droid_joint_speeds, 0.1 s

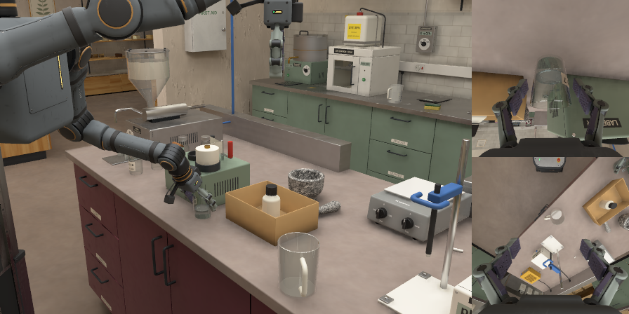R joints 102 -23 14 5 -115 25, 615 26 1426, 0 0 -100, 0 100 0, 106. L joints -27 33 109 -3 -69 77, 362 443 948, 29 46 -84, -85 53 1, 84. Torso joints 940. Camera 652 -888 1550, -13 94 -31, 99 13 -1

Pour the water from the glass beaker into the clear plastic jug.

[0.01, 0.00, -0.02, 0.01, 0.01, 0.00, 0.00, 0.01, 0.00, -0.01, 0.00, 0.00, 0.00, 0.21, 0.000]
